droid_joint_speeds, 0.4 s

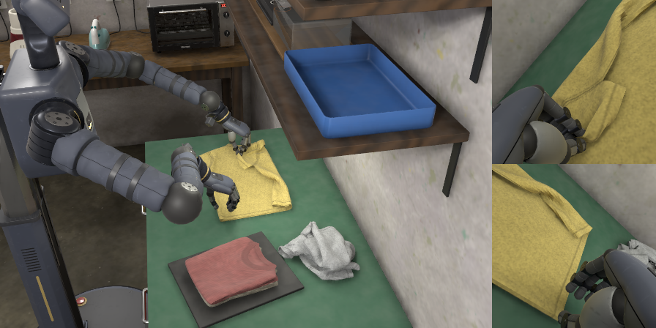R joints 67 32 -102 114 24 -78 95, 473 -69 857, 0 -1 -100, 100 1 0, 23, tips 15 27 125, 21 67 126, 4 65 126, -12 66 122, -28 67 109. L joints 53 51 -77 86 53 -38 25, 595 261 825, 0 0 -100, -94 34 0, 0, tips 14 -39 125, 21 -51 126, 3 -50 126, -13 -47 122, -28 -49 109. Torso joints 748. Base. Camera 297 -1311 1856, 16 81 -56, 98 -21 -2

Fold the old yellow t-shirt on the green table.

[0.08, -0.09, 0.12, -0.28, 0.18, 0.13, -0.20, 0.94, 0.003, 0.021, -0.009, 0.000, -0.014, -0.006, 0.000, 0.000, -0.004, 0.000, -0.001, -0.002, -0.001, 0.001, 0.000, 0.00, 0.00, 0.00, 0.00, 0.00, 0.00, 0.00, 1.00, 0.000, 0.000, 0.000, 0.000, 0.000, 0.000, 0.000, 0.000, 0.000, 0.000, 0.000, 0.000, 0.000, 0.000, 0.000, 0.000, 0.000, 0.000, 0.000]
